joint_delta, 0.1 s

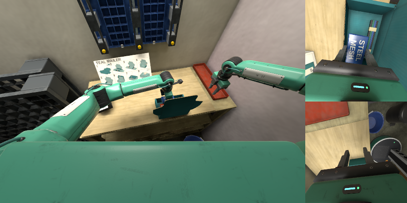R joints 88 63 -107 96 -94 71 -67, 577 -420 194, 1 0 -100, -98 -19 -1, 45. L joints 59 6 -80 81 -120 81 -9, 552 -117 125, 3 -17 -99, -99 -15 0, 58. Torso joints 778. Base. Head 0 57. Camera 126 -3 755, 54 0 -84, 0 -100 0

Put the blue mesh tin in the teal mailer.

R500500500501500500501500 L509426495424492491510496 B500500500
